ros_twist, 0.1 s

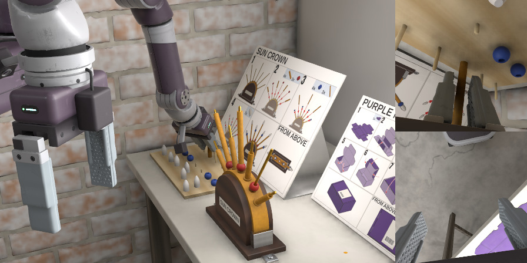R 334 -104 1074, 0 0 -100, 0 100 0, 94. L 151 706 807, 11 63 -77, -99 17 0, 21. Base. Camera 653 -516 1317, -37 86 -34, 92 38 -5

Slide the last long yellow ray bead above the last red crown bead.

right_twist: {linear: {x: 0.000, y: 0.000, z: 0.000}, angular: {x: 0.00, y: 0.00, z: 0.00}}
right_gripper: {position: 0.094}
left_twist: {linear: {x: 0.000, y: 0.002, z: 0.004}, angular: {x: 0.00, y: 0.00, z: 0.00}}
left_gripper: {position: 0.008}
cmd_vel: {linear: {x: 0.000, y: 0.000}, angular: {z: 0.00}}
